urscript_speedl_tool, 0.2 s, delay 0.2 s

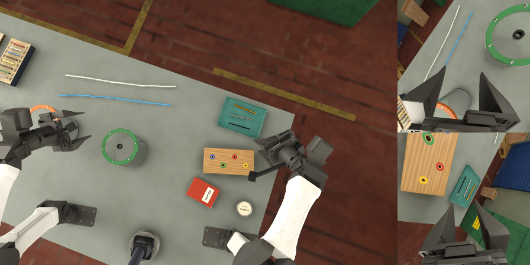R 200 856 116, -32 75 58, -41 -66 63, 47. L -369 820 181, 41 80 44, 19 40 -90, 75. Camera 997, 0 98 19, 100 0 0

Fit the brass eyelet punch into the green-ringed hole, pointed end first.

speedl(in_tool([-0.016, 0.038, 0.040, 0.22, -0.08, -0.67]), a=5) # right
rq_move(116) # right
speedl(in_tool([0.000, 0.000, 0.000, 0.00, 0.00, 0.00]), a=5) # left
rq_move(0) # left
